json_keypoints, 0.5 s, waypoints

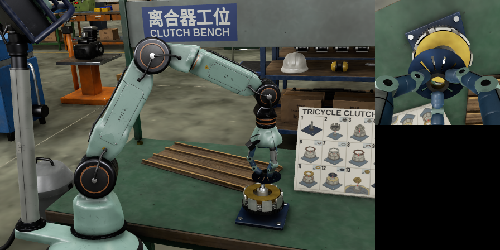R 221 -442 162, 0 0 -100, 77 64 0, 26, tips 0 -20 147, 18 10 147, -19 11 146. Base. Camera -990 -679 772, 87 35 -34, 35 -93 -7
{"arm": {"points": [221.3, -442.9, 282.4, 203.6, -457.1, 162.4, 238.5, -427.7, 162.5], "thumb": [0.0, -19.8, 146.7], "index": [18.0, 10.3, 146.7], "middle": [-18.9, 11.1, 146.1]}, "base": [0.0, 0.0, 0.000]}

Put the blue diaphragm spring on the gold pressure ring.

{"arm": {"points": [219.5, -431.9, 271.4, 207.3, -441.2, 151.4, 231.1, -421.2, 151.5], "thumb": [0.0, -8.0, 141.7], "index": [4.4, 1.0, 139.7], "middle": [-6.3, 3.6, 140.1]}, "base": [0.0, 0.1, 0.000]}
